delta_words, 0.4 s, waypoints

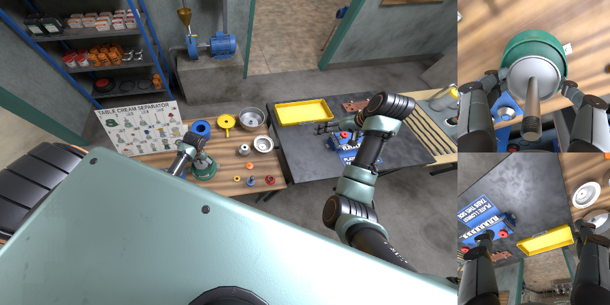R 447 537 355, 7 96 26, -96 0 28, 126, tips 0 -75 146, 12 74 147, -12 74 147. L -150 782 333, -1 100 1, 93 2 -36, 75, tips 0 47 146, 12 -45 147, -12 -46 147. Base. Camera 872, 0 89 45, 100 0 0

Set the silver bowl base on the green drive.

R right 0m500500500 L left 1 down 2 tipaway 0 close 14t500492499i500507500m500507500 B500500500
